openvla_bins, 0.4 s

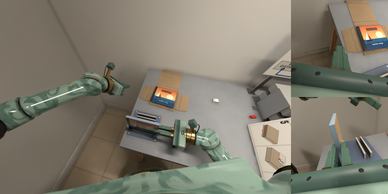R 49 143 483, -96 -15 24, 26 -77 58, 10. L -100 -61 592, 50 -7 86, 75 53 -40, 0. Base. Head -9 53. Camera 546, 0 -60 -80

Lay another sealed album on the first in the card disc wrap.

128 123 121 128 128 128 0 128 128 128 128 128 128 1 128 128 128 128 128
